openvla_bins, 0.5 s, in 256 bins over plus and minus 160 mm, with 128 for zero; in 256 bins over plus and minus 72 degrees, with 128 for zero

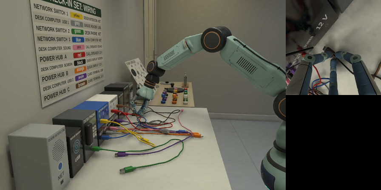R -26 93 1234, -38 91 17, 92 36 14, 14, tips 0 -15 146, 12 7 146, -13 7 146. Base. Camera 381, -1 -98 -22

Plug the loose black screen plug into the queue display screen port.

128 128 128 128 128 128 0 128 134 128 123 125 129 133 125 128 128 128 128
